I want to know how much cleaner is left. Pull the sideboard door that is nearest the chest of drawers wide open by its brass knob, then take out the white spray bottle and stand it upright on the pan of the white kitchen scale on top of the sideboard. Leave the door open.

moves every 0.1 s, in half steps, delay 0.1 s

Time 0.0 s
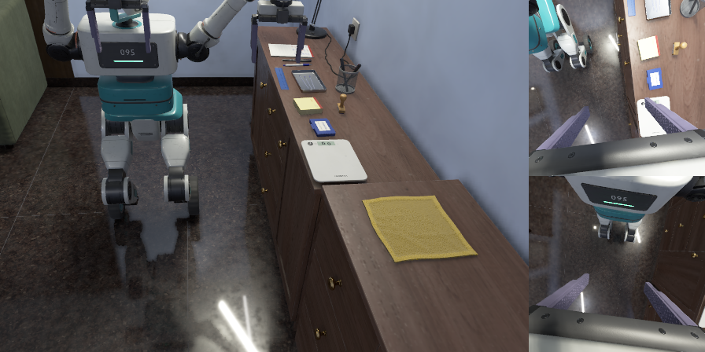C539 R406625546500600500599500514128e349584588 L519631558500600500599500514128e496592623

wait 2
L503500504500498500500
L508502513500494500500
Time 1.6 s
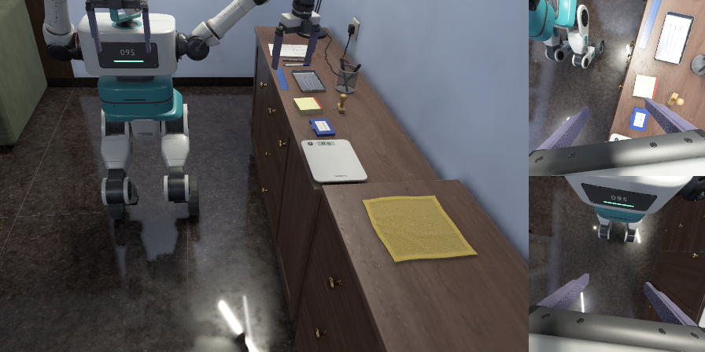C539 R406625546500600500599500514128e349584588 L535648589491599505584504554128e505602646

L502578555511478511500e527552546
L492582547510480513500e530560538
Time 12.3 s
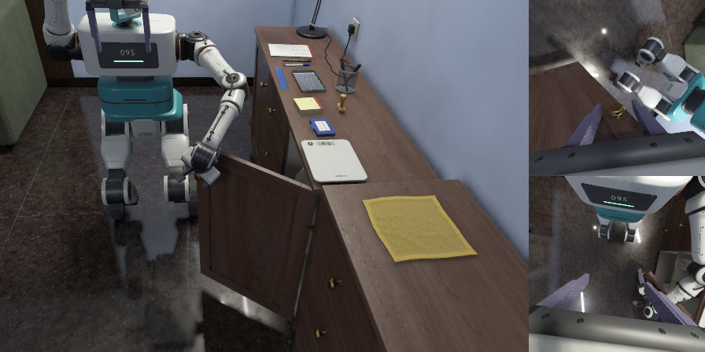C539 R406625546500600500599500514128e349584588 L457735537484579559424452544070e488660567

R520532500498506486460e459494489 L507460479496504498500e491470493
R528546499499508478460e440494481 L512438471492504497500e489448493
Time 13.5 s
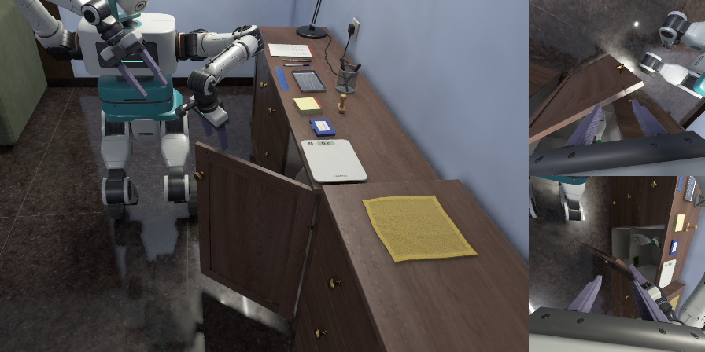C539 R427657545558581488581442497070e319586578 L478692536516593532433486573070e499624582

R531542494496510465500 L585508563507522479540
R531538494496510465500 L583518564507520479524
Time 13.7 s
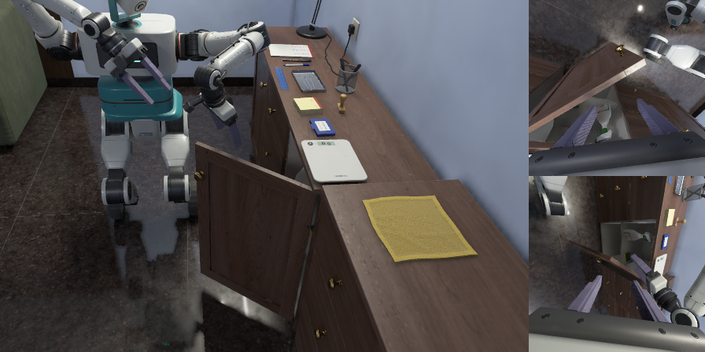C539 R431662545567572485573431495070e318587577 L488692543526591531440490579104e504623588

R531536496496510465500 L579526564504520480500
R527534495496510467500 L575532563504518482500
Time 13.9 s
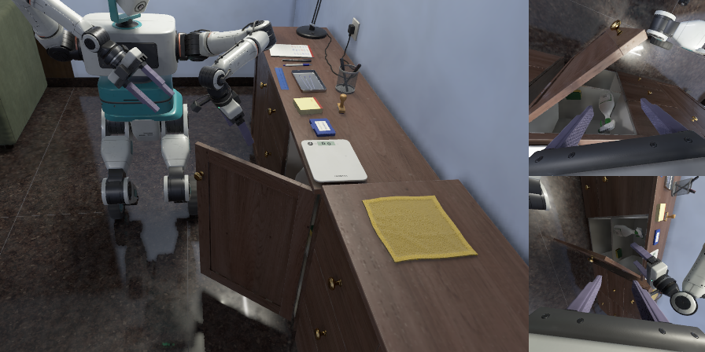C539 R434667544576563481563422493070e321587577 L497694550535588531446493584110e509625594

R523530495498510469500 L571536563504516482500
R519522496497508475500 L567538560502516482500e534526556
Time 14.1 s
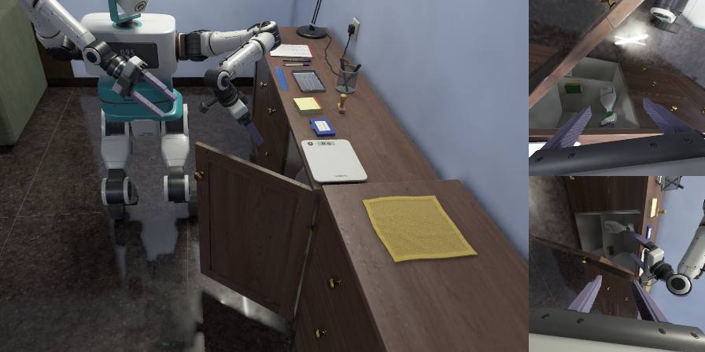C539 R437671544582552477552415492070e327587576 L505697557543585529451495587128e514628601

R512514497498506482500 L560536554502514482500
R506506499 L547530544502510486500
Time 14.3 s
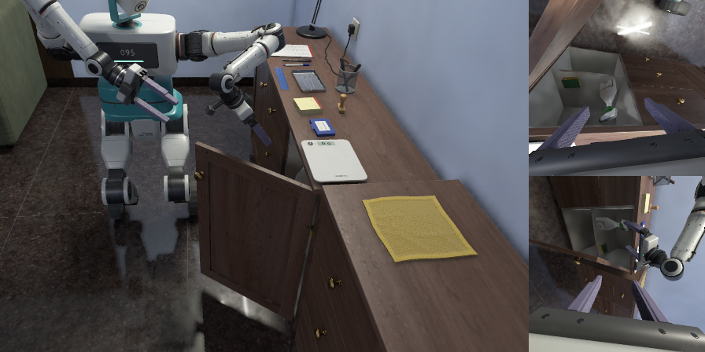C539 R439674544586544474543410491070e332588574 L513702564551582526457498590128e518631608

L533522530501506492500
R500498498498500500500 L516512516500504496500
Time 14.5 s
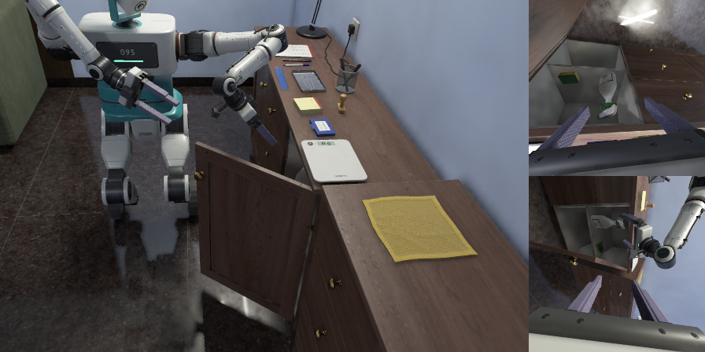C539 R440675544587540473540409491070e334589572 L518705569557579524461500592128e521634613

hold
hold
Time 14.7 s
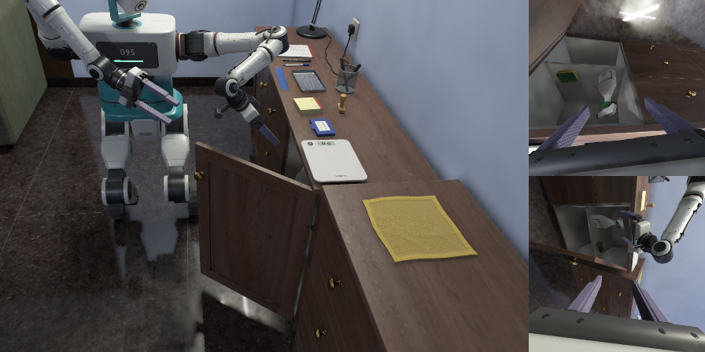C539 R440674543587540473539408492070e334589572 L521707571558578523462500593128e522636615

hold
R500502500
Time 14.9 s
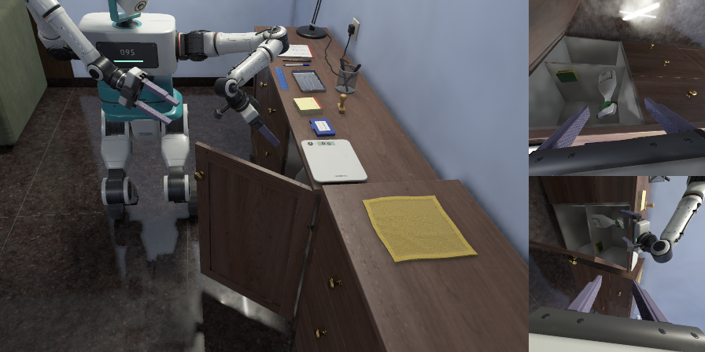C539 R440674543588540473539408492070e334589572 L520707571558578523462500593128e522636615

R500508500e500510500 L500508500e498504500
R500520500e498522500 L500520500e498518500
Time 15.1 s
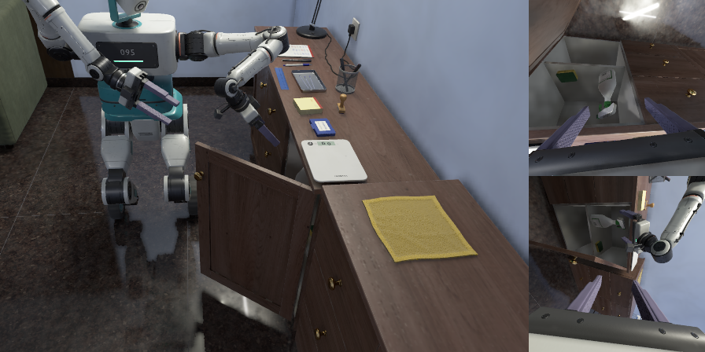C539 R440675543587540473539408492070e334589572 L520707571558578524462500593128e522636615

R500534500e500534500 L500532500e500534500
R500544500e504540498 L500544500e500540498
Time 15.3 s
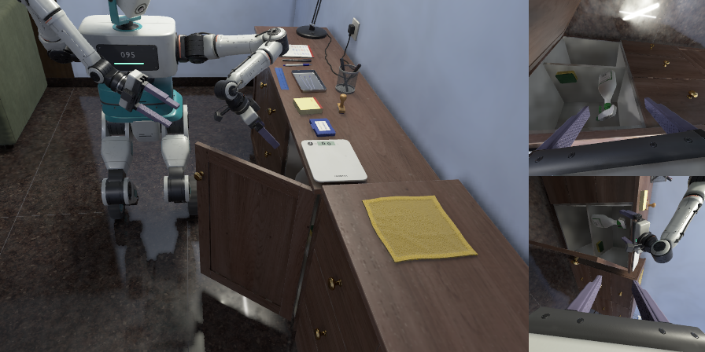C539 R440678543587540473539408492070e334591572 L520710571558578524462500593128e522637615

R500550500e507544495 L500550500e500542498
R500544500e502542496 L500544500e500540498
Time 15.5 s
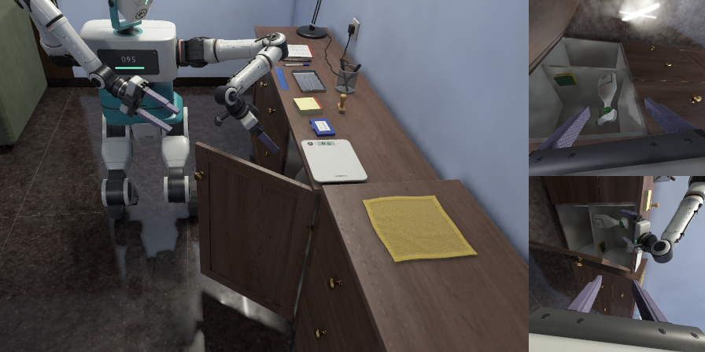C539 R440683543587540473539409492070e335596572 L520715571558578524462500593128e522642615

R500538500e500540500 L500540500e500540500
R500538500e500538502 L500538500e500540500
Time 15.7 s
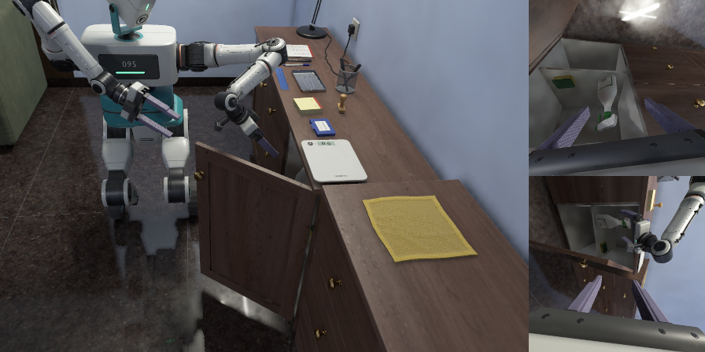C539 R440688543587540473539408492070e335601571 L520720571558578524462500593128e522647615

R500538500e500540502 L500540500e500540500
R500538500e500540502 L500538500e500540500
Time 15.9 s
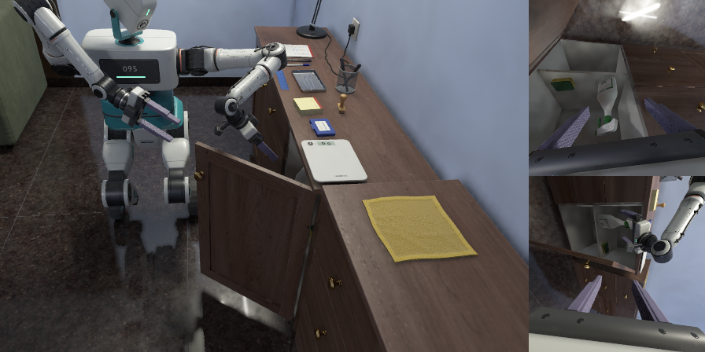C539 R440693543587540473539408492070e335605571 L521725571558578524462500593128e522651615

R500540500e500540500 L498540500e500540500
R500540500e500540500 L500540500e500540500
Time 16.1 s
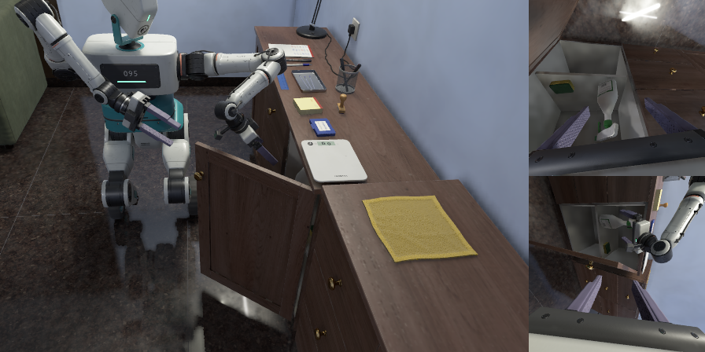C539 R440697543587540473539408492070e335610572 L520729571558578524462500593128e522655615

R500540500e500540500 L500540500e500540500
R500538500e500540500 L500538500e500540500
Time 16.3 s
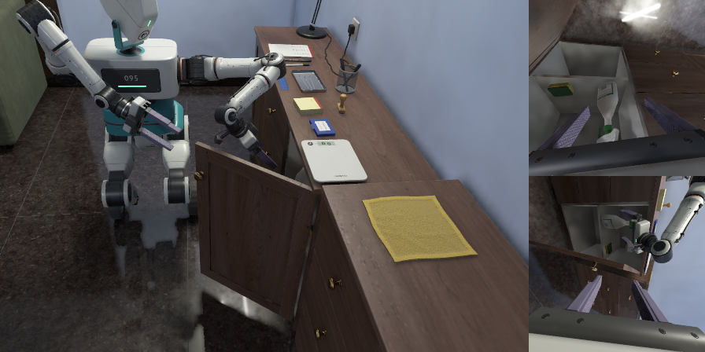C539 R440702543587540473539408492070e335614572 L520734571558578524462500593128e522660615

R500538500e500540500 L500538500e500540500
R500534500e496538503 L500534500e500538500
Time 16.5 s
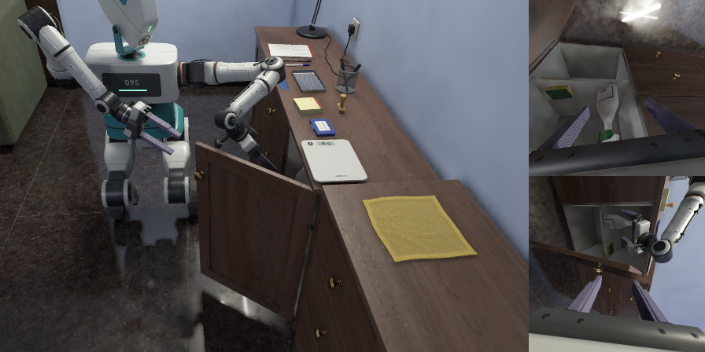C539 R440706543587540473539408492070e335619572 L520738571558578524462500593128e522664615

R500524500e491532507 L500524500e500534502
R500510500e493518505 L500510500e500518502
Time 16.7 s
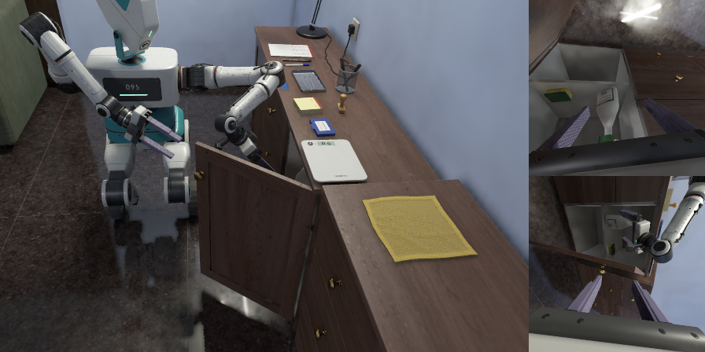C539 R440710543587540473539408492070e335623572 L520742571558578524462500593128e522669615

Re498504502
hold
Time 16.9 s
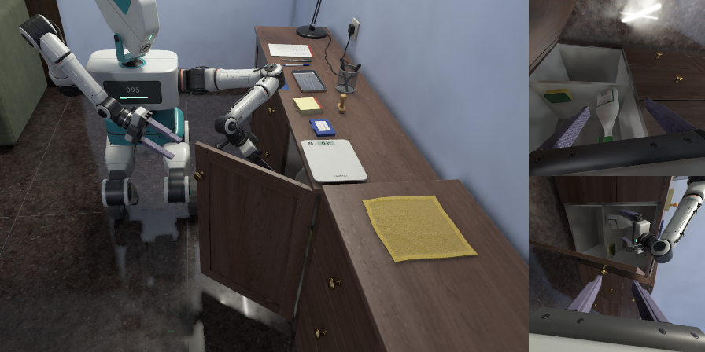C539 R440710543588540473539408492070e334625573 L520742571558578524462500593128e522671615

hold
L500502500
hold
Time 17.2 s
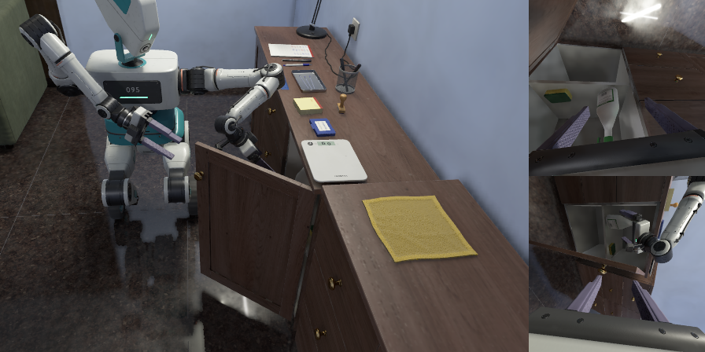C539 R440710543587540473539408492070e334625573 L520742571558578524462500593128e522671615

R502512496499498494500
R505526493498494486500
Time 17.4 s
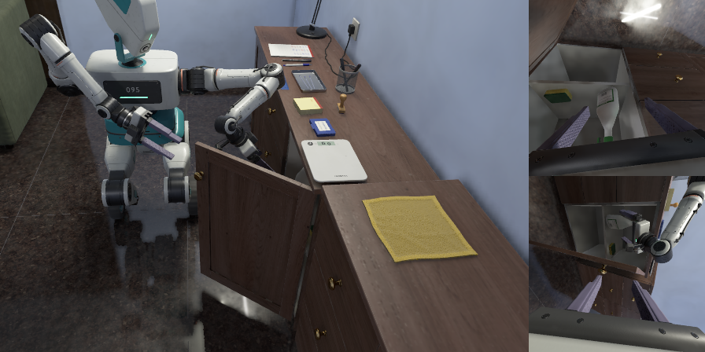C539 R440710543588539473539408492070e334625573 L520742571558578524462500593128e522671615

R508542487497490477500e489580408
R510552483495488471500e468626383
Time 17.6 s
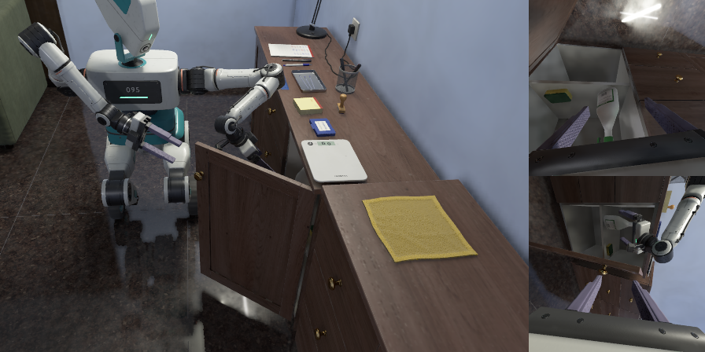C539 R441714542591533475533406494070e334629567 L520742571558578524462500593128e522671615

R513560479496488467500e452664383
R515562478496488467500e449686407
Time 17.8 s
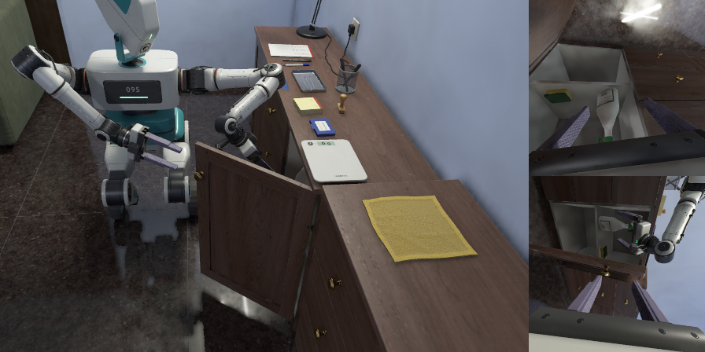C539 R442720540595522479522402497070e331643554 L520742571558578524462500593128e522671615

R529560479498488469500e467678440
R545552481499490476500e492656467
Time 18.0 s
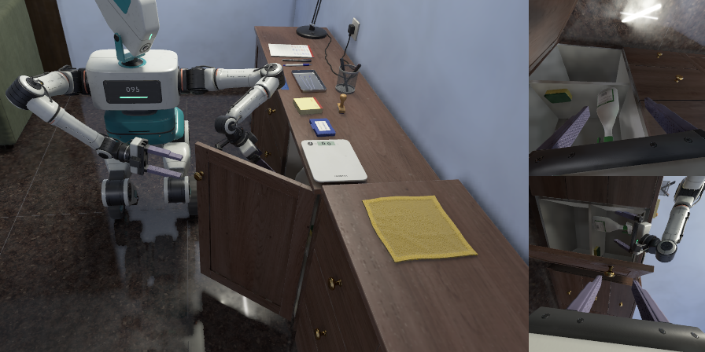C539 R444727537598509483509400499070e326663543 L520742571558578523462500593128e522671615

R554532484500494486500e512612485
R558512489e519572496 Le500502500
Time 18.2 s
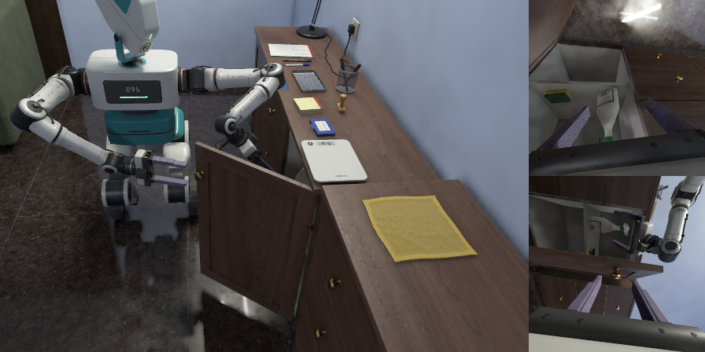C539 R450732535599501487501400500070e325680539 L520742571558578524462500593128e522671615

R553502494e528540499
R545500495e532516500
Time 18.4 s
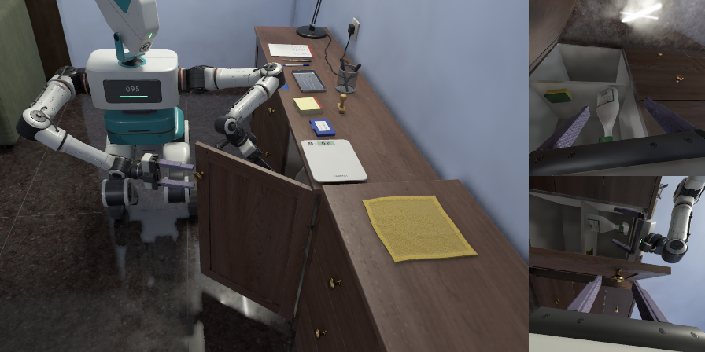C539 R456733534599500487500400500070e327689539 L520743571558578524462500593128e522670615

R529496497
hold
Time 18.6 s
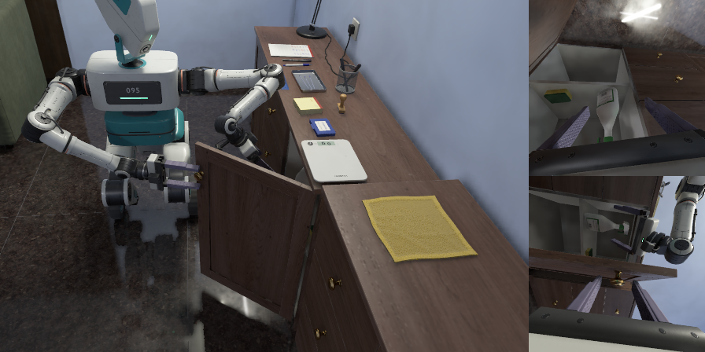C539 R461733534599500487500400500070e330691539 L520742571558578524462500593128e522672615

hold
R500500500500500500460
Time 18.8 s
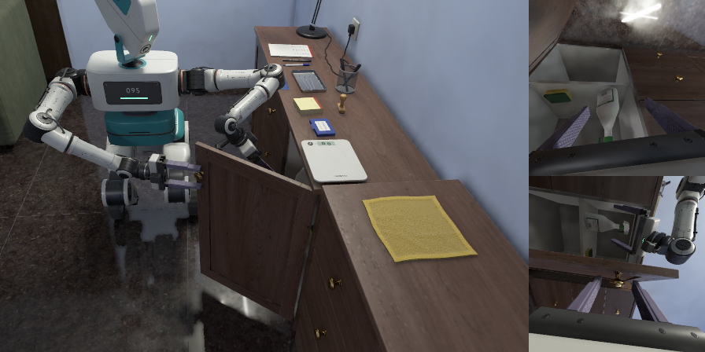C539 R461732534599500487500400500070e331691539 L520742571558578524462500593128e522672616

R500500500500500500460
R500500500500500500460
R500500500500500500460
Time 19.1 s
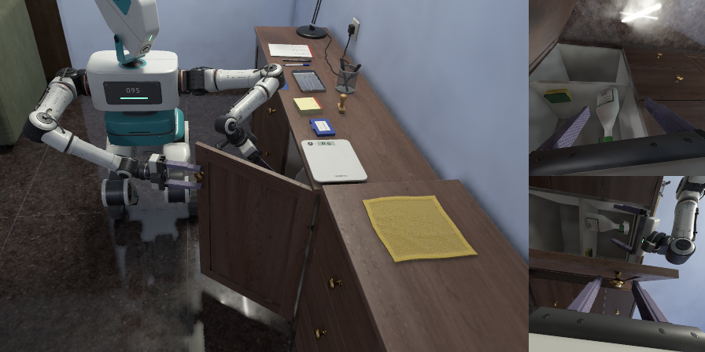C539 R461732534599500487500400500062e331691539 L520742571558578524462500593128e522672615

R500500500500500500460
hold
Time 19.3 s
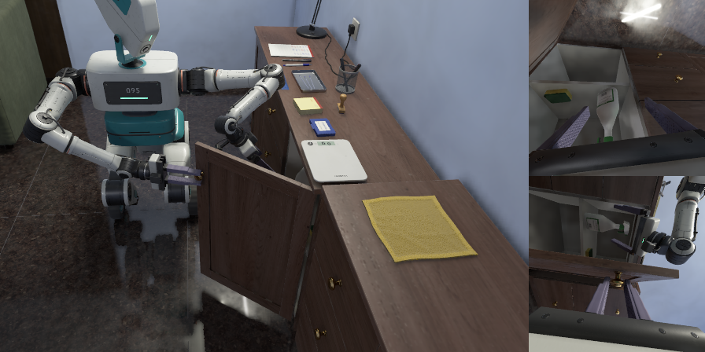C539 R461733534599500487500400500033e331691539 L520742571558578524462500593128e522672615

hold
hold
hold
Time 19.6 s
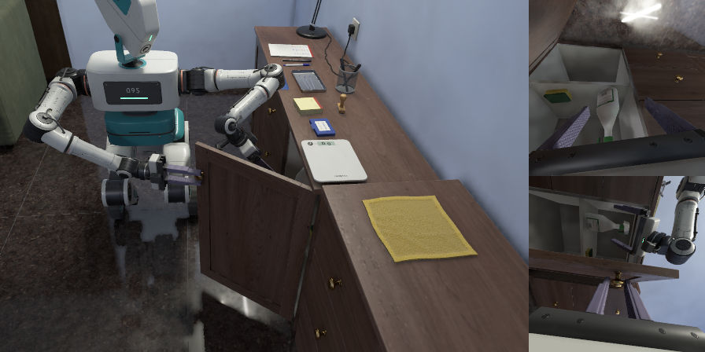C539 R461733534599500487500400500034e331691539 L520742571558578524462500593128e522672615

hold
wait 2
R494500485500496498500
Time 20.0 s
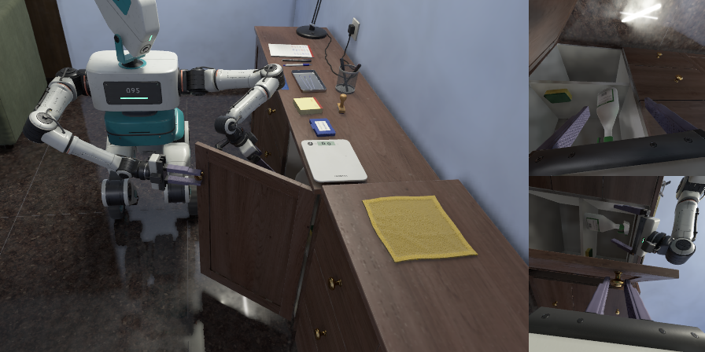C539 R461732534599500487500400500033e331691539 L520742571558578524462500593128e522672615

R485500470500494498500
R476500447500496500500
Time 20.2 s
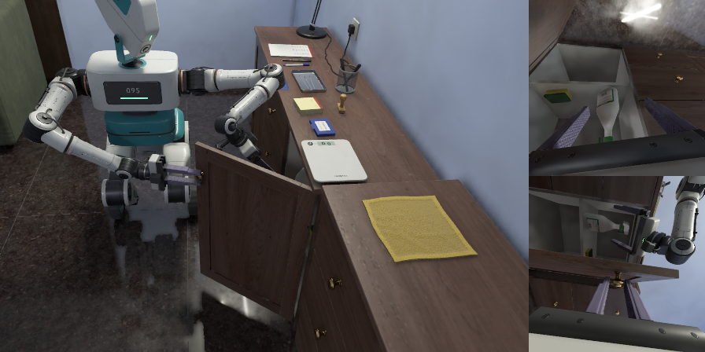C539 R461732533599500489500400500033e331691539 L520742571558578524462500593128e522672615

R470500430500502500500
R467500409e492484499
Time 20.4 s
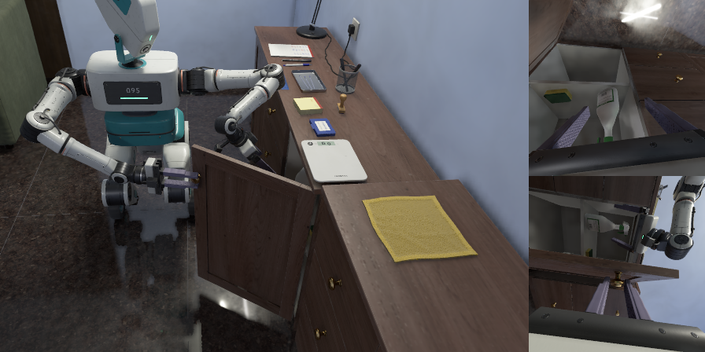C539 R458732528600500492500400500034e329691539 L520742571558578524462500593128e522672615

R468500399500506500500e496490500
R473500392500508500500e500506500 Le500502498
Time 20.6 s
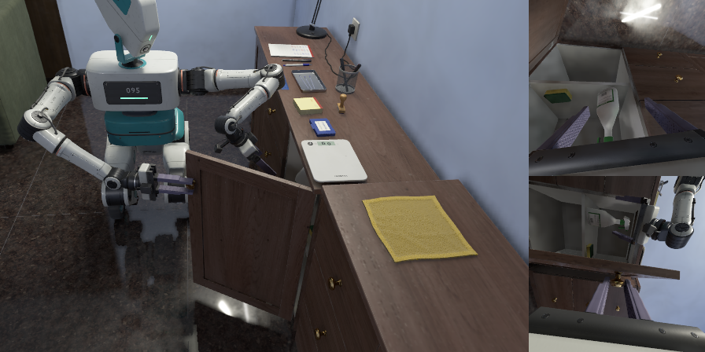C539 R455732519600500491500400500034e328689539 L520742571558578524462500593128e522671615

R477500388500510500500e506518501
R483500387500512500500e520520500
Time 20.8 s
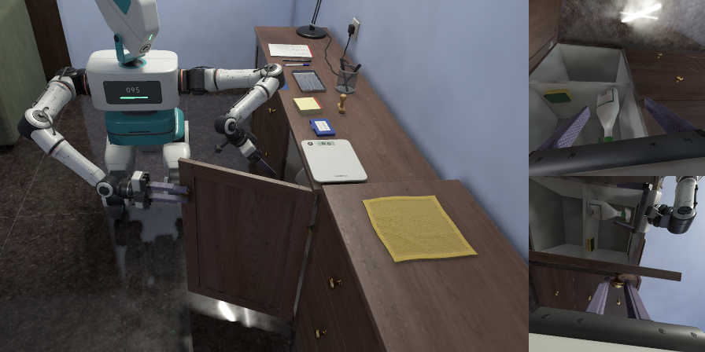C539 R452732507599500490500400500034e328689539 L520742571558578524462500593128e522671615

R489500388500514500500e526526503
R497500393500514500500e538534505
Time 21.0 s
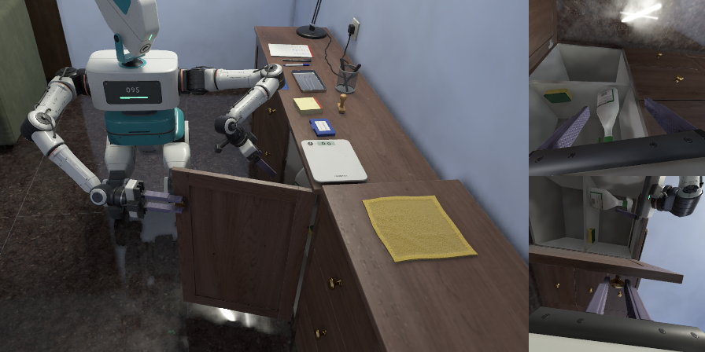C539 R450732495599500487500400500033e331691539 L520742571558578524462500593128e522672615

R502500400500514500500e549538508
R504500416500514500500e549536510
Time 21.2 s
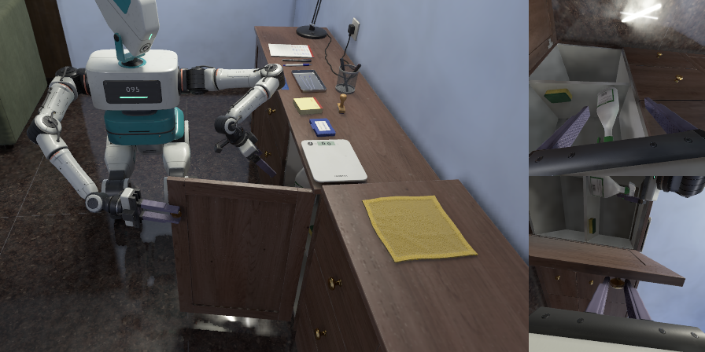C539 R449732483599500483500400500034e335695539 L520742571558578524462500593128e522671615

R504500432500512500500e549534514
R504500446500510500500e546532518
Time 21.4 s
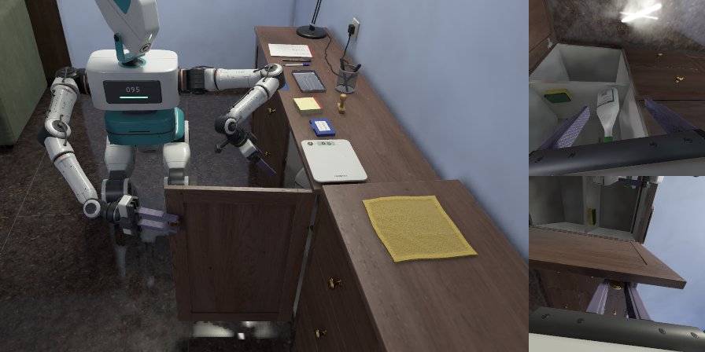C539 R450732474598500479500400500033e342699541 L520742571558578524462500593128e522671615

R505500454500510500500e548536520
R504502464500508500500e555542529
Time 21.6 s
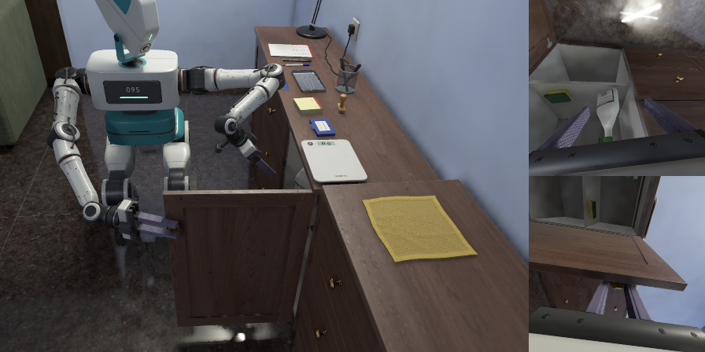C539 R450732469597500477500400500034e347703542 L520742571558578524462500593128e522672615

R503500474500506500500e554538533
Re534522520
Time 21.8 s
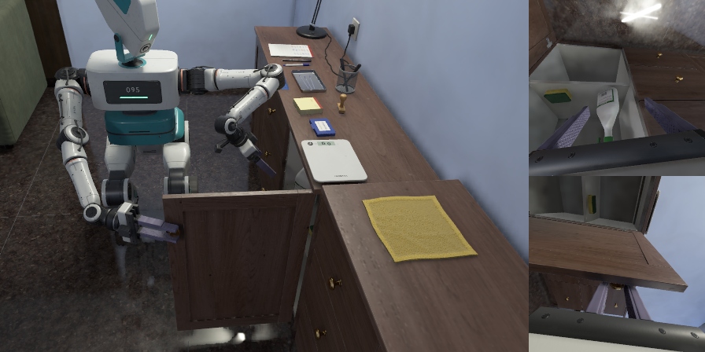C539 R451732465597500475500400500034e354708545 L520742571558578524462500593128e522672615

hold
hold
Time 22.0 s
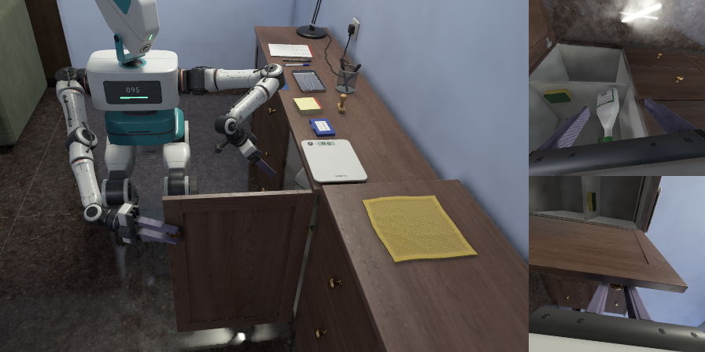C539 R451732464597500474500400500033e358711548 L520742571558578524462500593128e522672615

hold
R498500496500502500537e489488493
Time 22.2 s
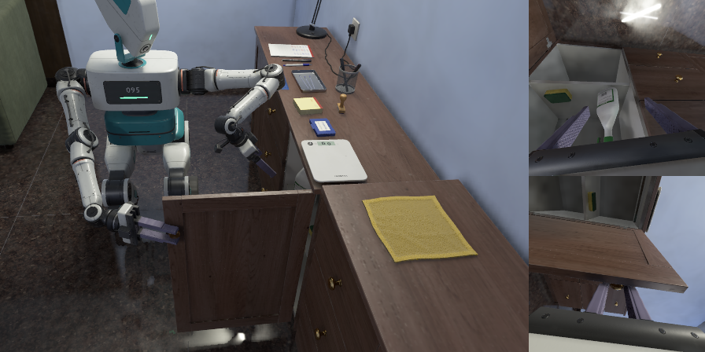C539 R451732464597500474500400500033e358711548 L520742571558578524462500593128e522672615

hold
hold
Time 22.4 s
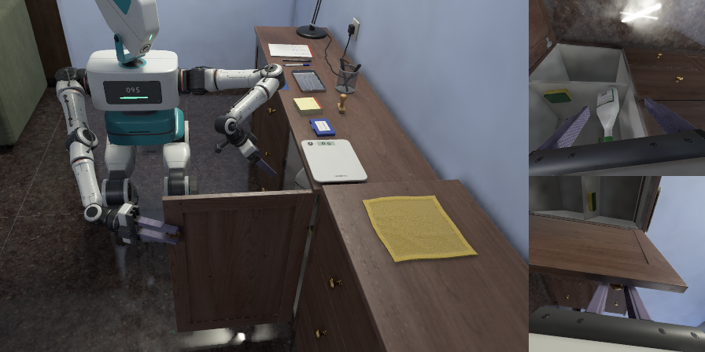C539 R451732464596500474500400500033e357710547 L520742571558578524462500593128e522672615

hold
hold
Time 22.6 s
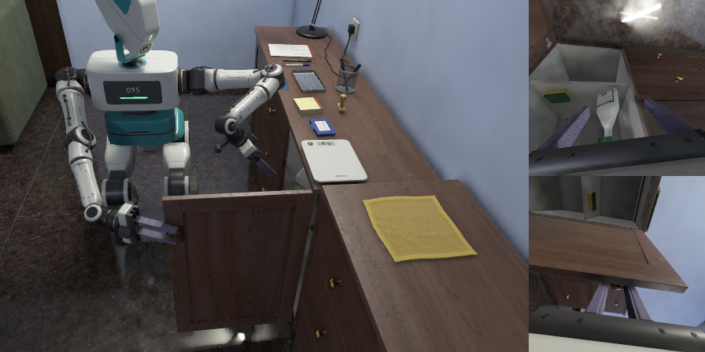C539 R451732464596500474500400500033e356709547 L520742571558578524462500593128e522672615

hold
hold
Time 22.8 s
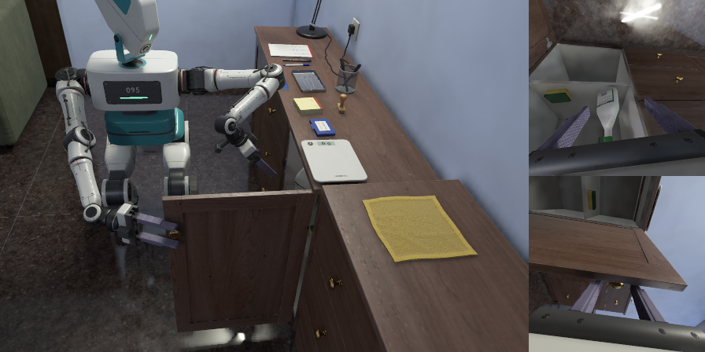C539 R451732463596500473500400500070e356709547 L520742571558578524462500593128e522672615

hold
R496502500 L506506497500498498500
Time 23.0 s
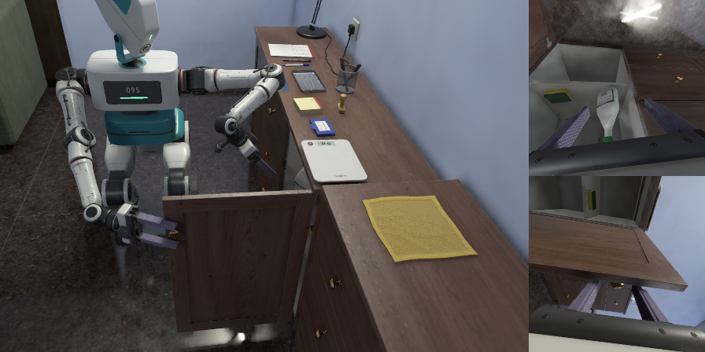C539 R451732463596500473500400500070e356709547 L520742571558578524462500593128e522672615

R488502501 L519514490503492492500
R478502501 L534524482505488489500
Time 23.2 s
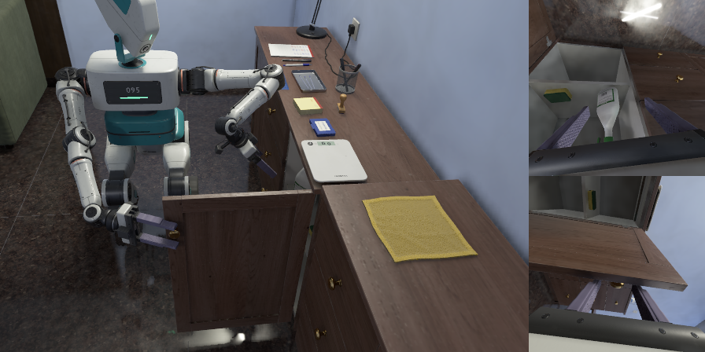C539 R450733463596500473500400500070e356709547 L522743570559577525461500592128e522672615

R469498502e442468477 L547534475508484485500
R459500507e426474477 L556542472508482481500e482520433
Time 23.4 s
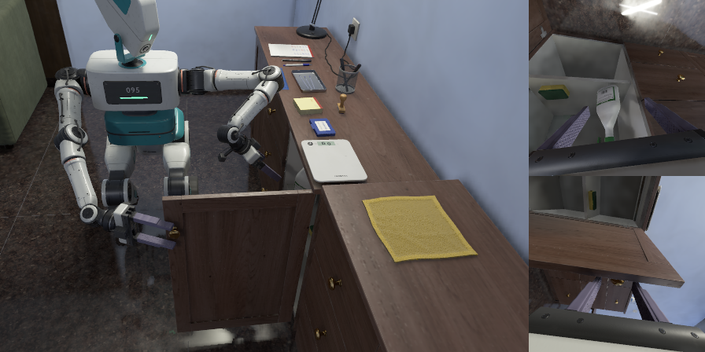C539 R447733463596500473500400500070e351706544 L526746568561573530456500590128e520672611

R444500511e414474482 L560546471511480479500e476530429
R429496518 L562548473513480479500
